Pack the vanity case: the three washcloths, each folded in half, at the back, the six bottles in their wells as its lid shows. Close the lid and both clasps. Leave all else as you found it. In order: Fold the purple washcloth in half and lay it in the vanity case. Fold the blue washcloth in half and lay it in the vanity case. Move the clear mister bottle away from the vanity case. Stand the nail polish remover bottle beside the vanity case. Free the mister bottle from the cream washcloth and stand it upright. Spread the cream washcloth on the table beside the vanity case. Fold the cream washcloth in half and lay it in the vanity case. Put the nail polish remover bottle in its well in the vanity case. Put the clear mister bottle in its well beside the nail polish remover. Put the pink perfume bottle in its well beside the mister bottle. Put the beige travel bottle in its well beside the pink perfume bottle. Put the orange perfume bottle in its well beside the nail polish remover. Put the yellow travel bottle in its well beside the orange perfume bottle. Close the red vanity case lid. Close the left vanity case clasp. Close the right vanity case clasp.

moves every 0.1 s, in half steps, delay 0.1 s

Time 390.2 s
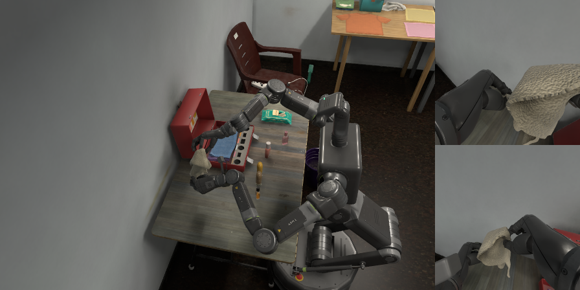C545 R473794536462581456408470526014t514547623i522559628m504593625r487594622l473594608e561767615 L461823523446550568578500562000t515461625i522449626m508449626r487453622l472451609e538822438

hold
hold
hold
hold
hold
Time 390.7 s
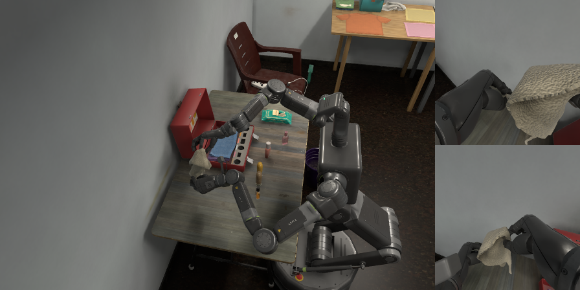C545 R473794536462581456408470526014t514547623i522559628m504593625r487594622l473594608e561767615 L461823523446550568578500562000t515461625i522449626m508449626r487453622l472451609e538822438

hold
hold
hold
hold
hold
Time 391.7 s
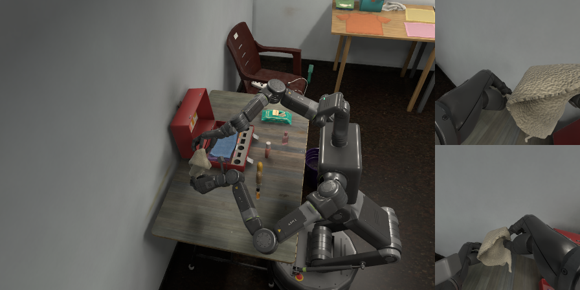C545 R473794536462581456408470526014t514547623i522559628m504593625r487594622l473594608e561767615 L461823523446550568578500562000t515461625i522449626m508449626r487453622l472451609e538822438

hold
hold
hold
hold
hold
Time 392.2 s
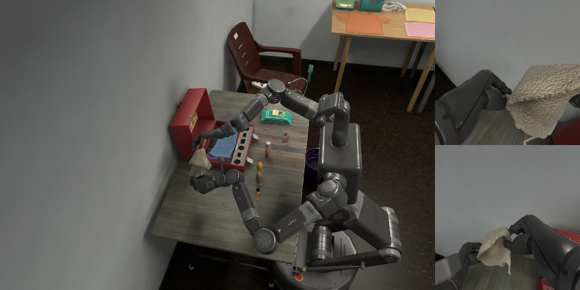C545 R473794536462581456408470526014t514547623i522559628m504593625r487594622l473594608e561767615 L461823523446550568578500562000t515461625i522449626m508449626r487453622l472451609e538822438

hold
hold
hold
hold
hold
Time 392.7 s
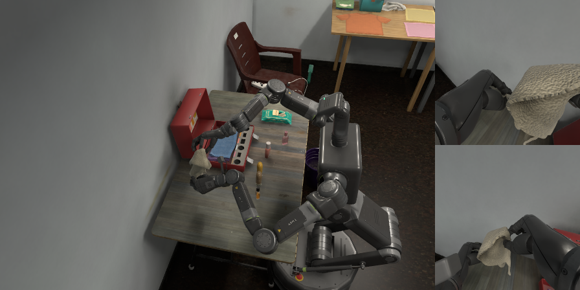C545 R473794536462581456408470526014t514547623i522559628m504593625r487594622l473594608e561767615 L461823523446550568578500562000t515461625i522449626m508449626r487453622l472451609e538822438

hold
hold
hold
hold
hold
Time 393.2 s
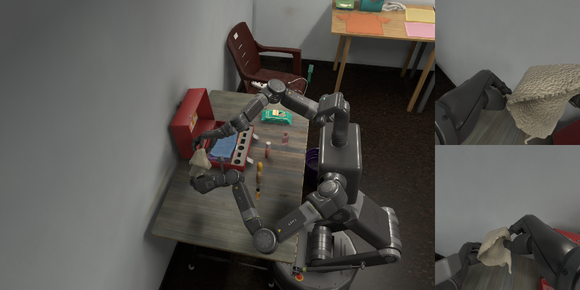C545 R473794536462581456408470526014t514547623i522559628m504593625r487594622l473594608e561767615 L461823523446550568578500562000t515461625i522449626m508449626r487453622l472451609e538822438

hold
Rt507532480i497473488m500493501r500493501l499495502
Rt503494498i499502496m500478500r500476500l500480502
Rt503463500i498520496m500483500r500483500l500486501
Rt504454499i497528494m500496499r500497499l500499499
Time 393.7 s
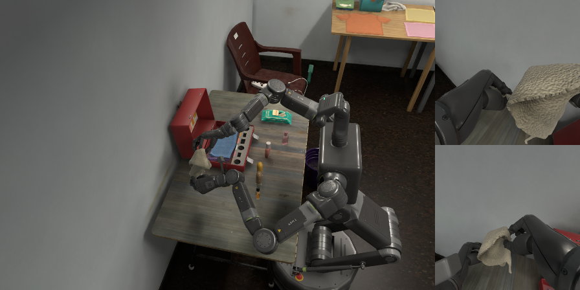C545 R473794536462581456408470526010t514545622i522561626m504579626r487578622l473579610e561767615 L461823523446550568578500562000t515461625i522449626m508449626r487453622l472451609e538822438

Rt502463500i498529498m500510500r500511499l500511499
Rt499488500i500511501l500508500
Rt498501502i501500503
Rl500501500
Rt499503501
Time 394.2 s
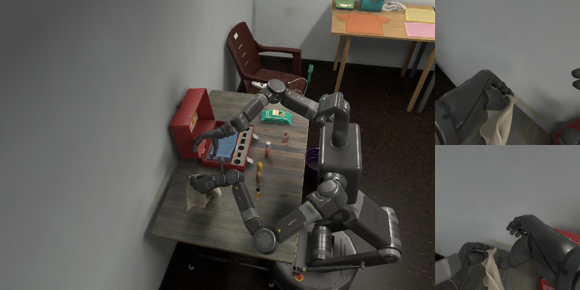C545 R473794536462581456408470526067t516505624i520589625m504586626r487586621l473588609e561767615 L461823523446550568578500562000t515461625i522449626m508449626r487453622l472451609e538822438

hold
Rt500501500
hold
hold
hold
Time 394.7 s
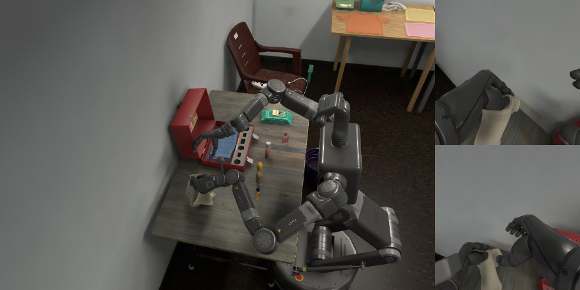C545 R473794536462581456408470526063t515508625i520586626m504586626r487586621l473588609e561767615 L461823523446550568578500562000t515461625i522449626m508449626r487453622l472451609e538822438

hold
R505496502 L502496499
R506494506 L501496496498502501500
R508490512501498497500 L500496487497504499500
R510486518502498495500e510486511 L499496479495508498500
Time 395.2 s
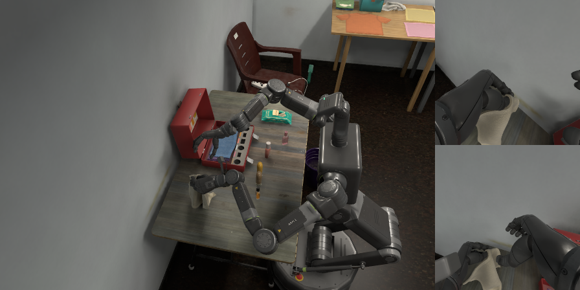C545 R473793537462582456408471526063t515508625i520586626m504586626r487586621l473588609e562767616 L460823523447550568579501562000t515461625i522449626m508449626r487453622l472451609e538821437

R515482524502496493500e513482514 L498494471494510496500e506486485
R519482529501496491500 L498494465492512494500e510478463
R519492536501496491500 L499492466490516495500
R518496538499496492500 L498478469489516498500
R518510538495494493500 L500472477487516498500
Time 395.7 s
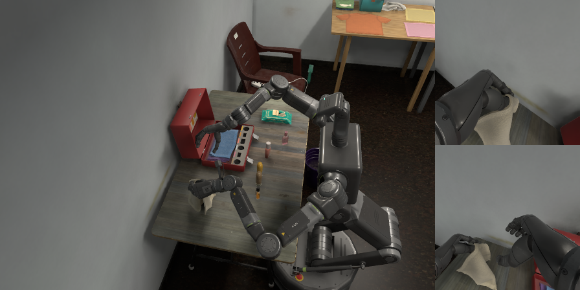C545 R477790544469585457405477522063t515508625i520586626m504586626r487586621l473588609e566764622 L460822514456557569585501552000t515461625i522449626m508449626r487453622l472451609e541815428

R517520536494494494500 L502466482485516499500
R516526539492496494500 L503464484485516499500
R515528537492496494500 L504464486485514499500
R513528538492496494500e520520533 L502464487484514501500
R514530533492496494500 L503462490484516501500
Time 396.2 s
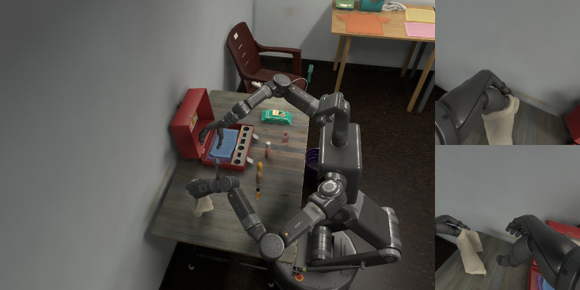C545 R481796553475583451403483519063t515508625i520586626m504586626r487586621l473588609e570770630 L460815510466566567591506541000t515460625i522449626m508449626r487453622l472451609e541809425

R512534530492496494500 L503462490485516501500
R511534526492496494500 L504462492485514501500
R508536523490496495500 L505464496486512503500e497474499
R507540519487496494500 L506464500487512505500e496474501
R505542515486494496500 L504466501489512504500
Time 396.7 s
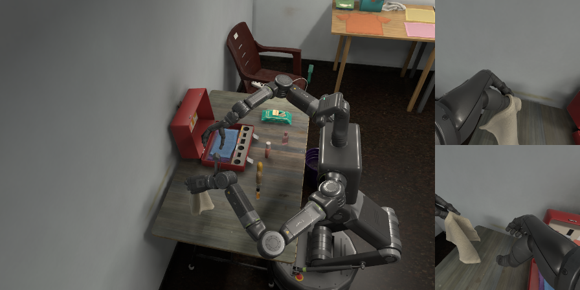C545 R483806560482580442402490517063t515508625i520586626m504586626r487586621l473588609e575778638 L461805507474575561596513526000t515460625i522449626m508449626r487453622l472451609e540801424

R505544513486494496500 L503468503489512504500
R503546509488496496500 L504464505487512505500
R503546508488496496500 L506464506487512505500
R502544506488494496500 L506466506489514506500
R502542506488496496500 L506468504489512506500
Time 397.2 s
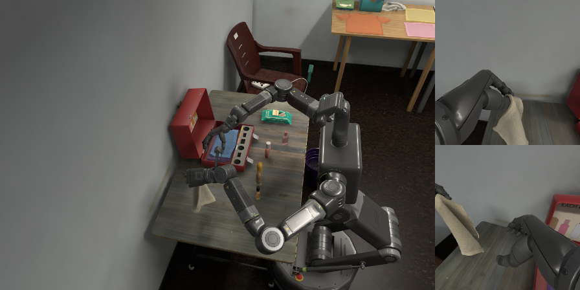C545 R484819562488573432401496513063t515508625i520586626m504586626r487586621l473588609e577788641 L462797508477581555597519514000t515460625i522449626m508449626r487453622l472451609e538796425

R502538506488496496500 L506470504491510503500
R502530506490496497500e503522503 L506476504492508503500
R503520503 L503484503495506504500
R503512501496500499500 L503488501
L503490501498502501500
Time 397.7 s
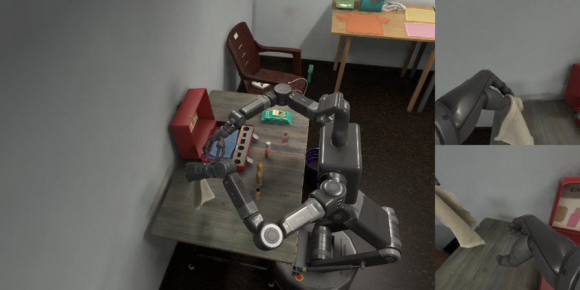C545 R484827563492568427400499510063t515508625i520586626m504586626r487586621l473588609e577793641 L462792508478583551597522505000t515460625i522449626m508449626r487453622l472451609e537794427

R503500501
hold
hold
hold
hold
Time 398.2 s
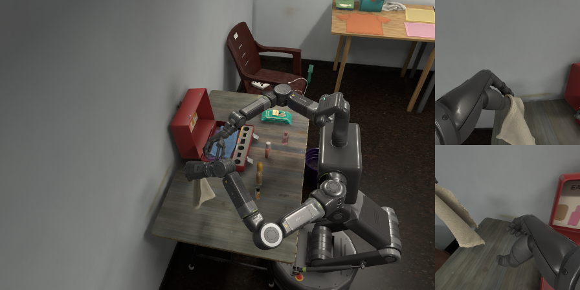C545 R484828563492567426401500510063t515508625i520586626m504586626r487586621l473588609e577794642 L462791509479584550597523504000t515460625i522449626m508449626r487453622l472451609e537793427

hold
hold
hold
hold
hold
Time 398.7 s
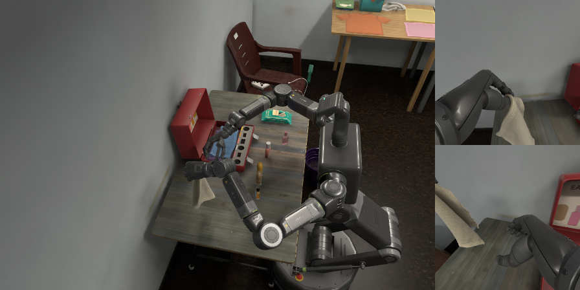C545 R484828563492567426401500510063t515508625i520586626m504586626r487586621l473588609e577794642 L462791509479584550597523504000t515460625i522449626m508449626r487453622l472451609e537793427

hold
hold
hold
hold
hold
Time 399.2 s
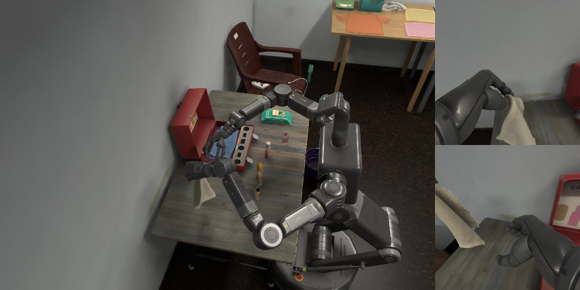C545 R484828563492567426401500510063t515508625i520586626m504586626r487586621l473588609e577794642 L462791509479584550597522504000t515460625i522449626m508449626r487453622l472451609e537793427

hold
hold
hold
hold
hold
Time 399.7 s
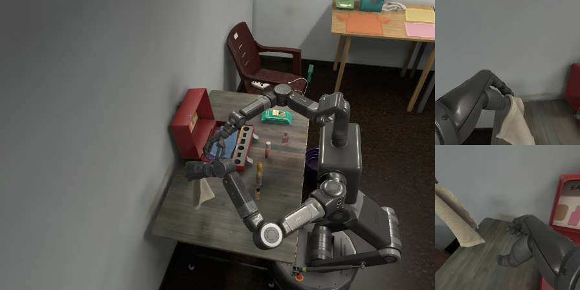C545 R484828563492567426401500510063t515508625i520586626m504586626r487586621l473588609e577794642 L462791509479584550597523504000t515460625i522449626m508449626r487453622l472451609e537793427

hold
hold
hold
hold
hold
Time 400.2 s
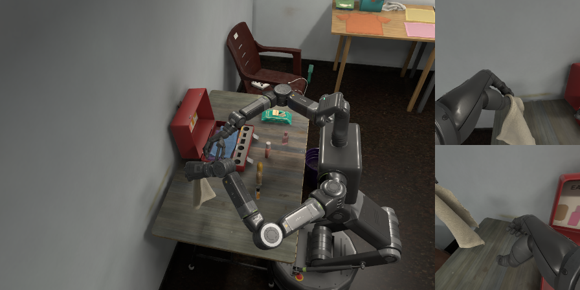C545 R484828563492567426401500510063t515508625i520586626m504586626r487586621l473588609e577794642 L462791509479584550597523504000t515460625i522449626m508449626r487453622l472451609e537793427

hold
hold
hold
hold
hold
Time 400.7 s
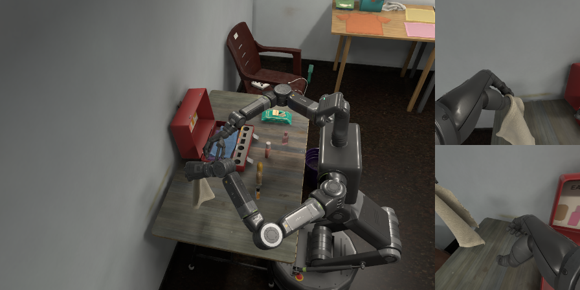C545 R484828563492567426401500510063t515508625i520586626m504586626r487586621l473588609e577794642 L462791509479584550597523504000t515460625i522449626m508449626r487453622l472451609e537793427

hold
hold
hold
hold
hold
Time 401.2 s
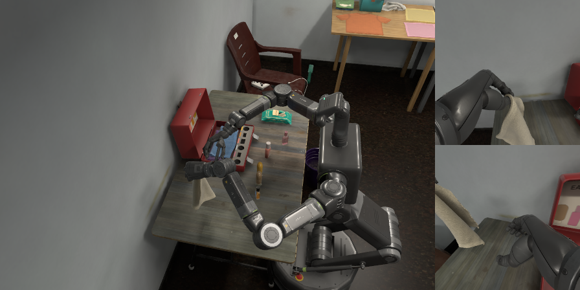C545 R484828563492567426401500510063t515508625i520586626m504586626r487586621l473588609e577794642 L462791509479584550597523504000t515460625i522449626m508449626r487453622l472451609e537793427

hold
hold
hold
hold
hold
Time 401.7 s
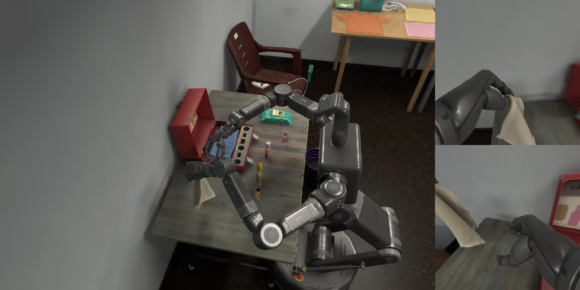C545 R484828563492567426401500510063t515508625i520586626m504586626r487586621l473588609e577794642 L462791509479584550597523504000t515460625i522449626m508449626r487453622l472451609e537793427

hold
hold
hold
R501498497t500504500i501497500m500495500r500495500l500495500
R501498496t500509500i501491500m500490500r500490500l500490500 L503498501500502500500
R497500491t500510500i500489500m500494500r500495500l500494500 L504498501500504500500
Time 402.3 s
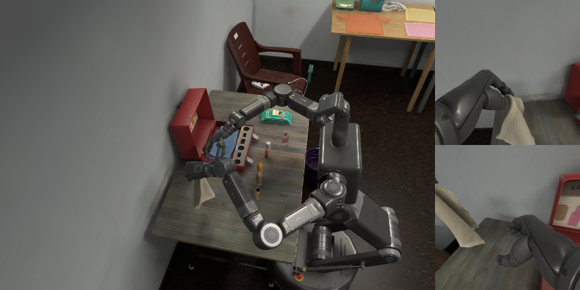C545 R484828563492567426401500510059t515510625i521584626m504583626r487583621l473584609e577794641 L462791509479584550597523504000t515460625i522449626m508449626r487453622l472451609e537793427

R495500485498500501500t500504500i500495500m500494500r500495500l500496500 L504496501500506500500
R493500479496502501500t500503500i500496500r500497500l500497500 L504496501500510500500
R491500475496502501500t500503499i500497499m500498499 L504496501500512500500
R488502472496502499500t501512498i500492499m500496499 L504496501501512502500
R488502470496502499500t500501500i500499500m500499500 L505496502501512502500
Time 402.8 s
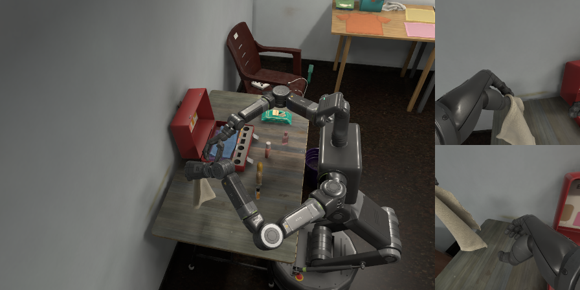C545 R481828558491565424401500511040t515519624i521574625m504575625r487576621l473577609e573795638 L463791509483584552597522496000t515460625i522449626m508449626r487453622l472451609e538794426

R488502472496504501500i500502500 L505496502500512500500
R488502472494504502500 L505496502500514500500e500496500
R489502474i500502500m500501500 L506496504500514500500
R490502472496502501500 L507496502500512500500
R488500472496504501500e482502479 L508496504500512500500
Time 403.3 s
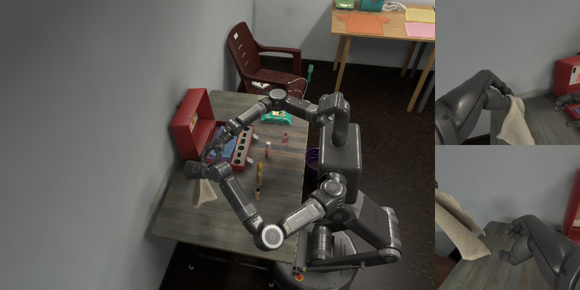C545 R478829551490562422401500513040t515519624i521574625m504574625r487576621l473577609e570796634 L464791509488584554596523486000t515460625i522449626m508449626r487453622l472451609e538793426

R488500472494504502500e482502479 L505496502500512500500
R488500472 L506496504500514500500
R488502472496502501500 L506496504500514500500
R488500472494502500500 L506496504500512500500
R488502472494504500500 L505498502500512500500
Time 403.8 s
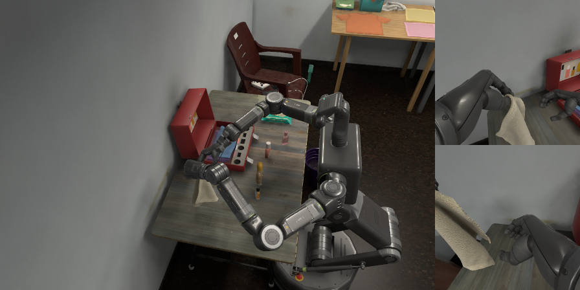C545 R474830543487559420401500515040t515519624i521575625m504575625r487576621l473577609e565797628 L465791510495584555594523474000t515460625i521449626m508449626r487453622l472451609e538794426

R488502472496504501500 L506498504500514500500
R489502474496504501500 L506496504500514500500
R489500474496502501500 L506496504500512500500
R490500476496502501500 L506496504500512500500
R493500479496502501500 L506496504500510500500
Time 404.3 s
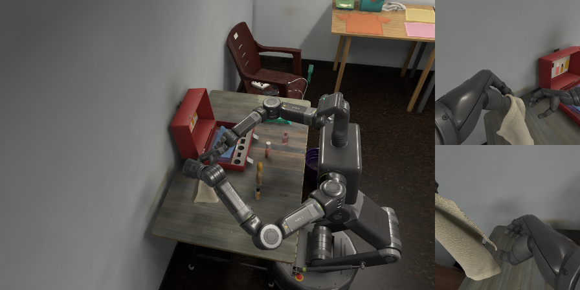C545 R470831535485555418402500518040t515519624i521575625m504575625r487576621l473577609e562800622 L466790511501583555591522464000t515460625i521449626m508449626r487453622l472451609e537795428

R496500482496502501500 L505496502500508500500
R496500489
R498498494 L505498502498504501500
hold
hold
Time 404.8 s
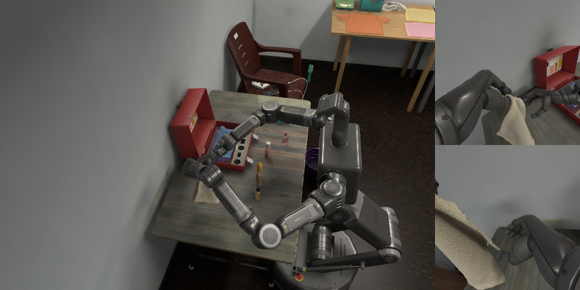C545 R468831531484553417402500519040t515519624i521575625m504575625r487576621l473577609e560803618 L467790511505584554588522458000t515460625i521449626m508449626r487453622l472451609e536795429

L503496501
hold
hold
hold
R504500499
R502502495
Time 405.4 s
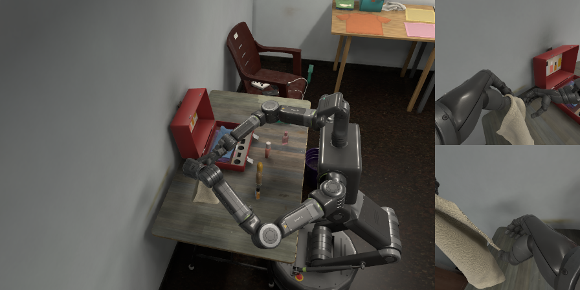C545 R468831531484553417402500519040t515519624i521575625m504575625r487576621l473577609e560803618 L467790511505584554588522458000t515460625i521449626m508449626r487453622l472451609e536795429

R500506487500502500500
R498510482e493508481
R498514475498504501500e491512475
R498516469e490518470
R498520465500504500500
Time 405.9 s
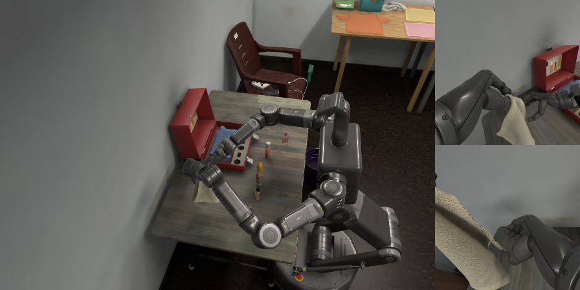C545 R467835526482553417402500521040t515519624i521575625m504575625r487576621l473577609e558805614 L467790511505584554588522458000t515460625i521449626m508449626r487453622l472451609e536795429

R497518467
R496514472
R498510477498502501500
R499506485
R502504493500502500500
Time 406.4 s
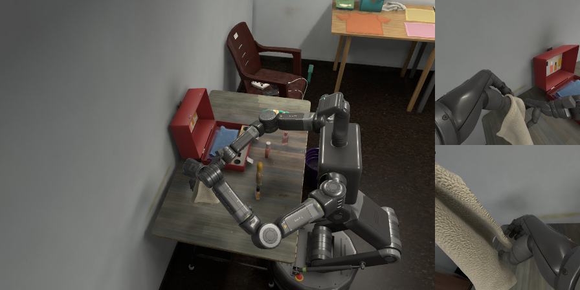C545 R466839518481553417403500523040t515519624i521575625m504575625r487576621l473577609e557810607 L467790511505584554588522458000t515460625i521449626m508449626r487453622l472451609e536795429

hold
hold
hold
hold
R503498501t500502500i500498500m500498500r500498500l500498500
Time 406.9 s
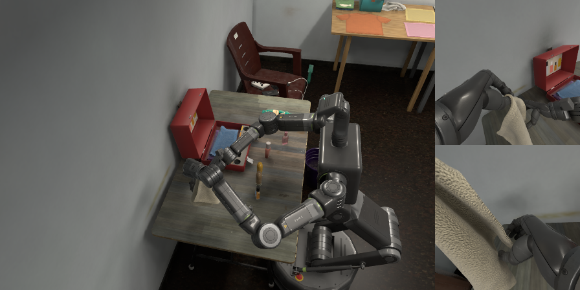C545 R466840517480553418403500524040t515519624i521575625m504575625r487576621l473577609e556811606 L467790511505584554588522458000t515460625i521449626m508449626r487453622l472451609e536795429

Rt500505500i500496500m500495500r500495500l500496500
Rt500505500i500496500m500495500l500496500
Rt500505500i500496500m500495500r500495500l500496500
Rt500504500i500496500m500495500r500495500l500496500
Rt500504500i500496500m500495500r500496500l500495500
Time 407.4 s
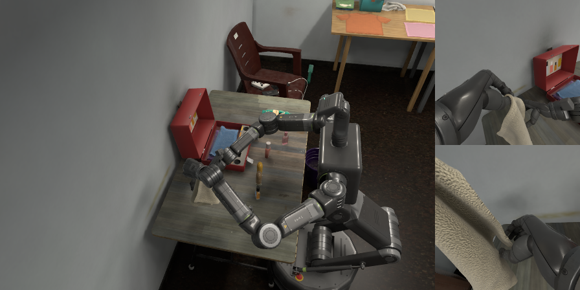C545 R465840517480553418403500524029t515525624i521570625m504568625r487569621l473572609e556811606 L467790511505584554588522458000t515460625i521449626m508449626r487453622l472451609e536795429

Rt500504500i500496500m500495500r500495500l500495500
Rt500504500i500496500m500495500r500496500l500495500
Rt500504500i500496500m500495500r500495500l500495500
Rt500504500i500496500m500495500r500495500l500495500
Rt500504500i500496500m500494500r500495500l500495500
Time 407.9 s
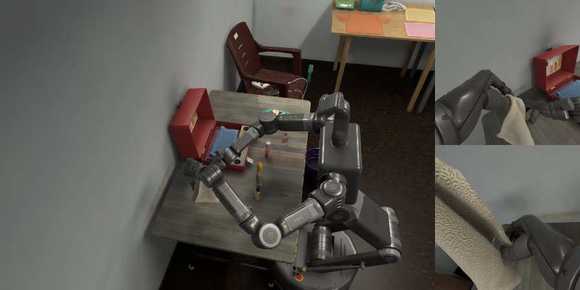C545 R465840517480553418403500524015t515531624i521563625m504560626r487562621l473564609e556811606 L467790511505584554588522458000t515460625i521449626m508449626r487453622l472451609e536795429

Rt500505500i500495500m500494500r500495500l500495500
Rt500505500i500495500m500494500r500495500l500495500
Rt500505500i500495500m500494500r500495500l500495500
Rt500505500i500495500m500494500r500495500l500495500
Rt500506500i500495500m500494499r500495500l500495500
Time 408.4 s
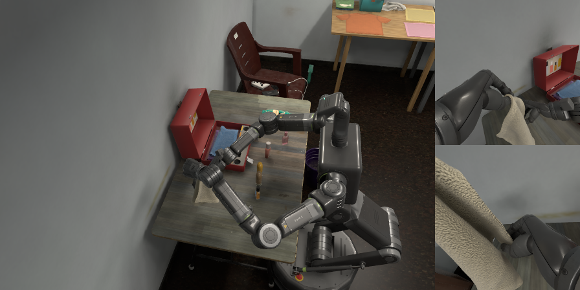C545 R465840517480553418403500524002t515537625i521556626m504552626r487554622l473556609e556811606 L467790511505584554588522458000t515460625i521449626m508449626r487453622l472451609e536795429

Rt500508499i500494499r500495500l500495500
Rt500504499i500493499r500495500l500496500
Ri500493498
Rt501511497i499494498m501494497
Rt503529489i498488495m502490495
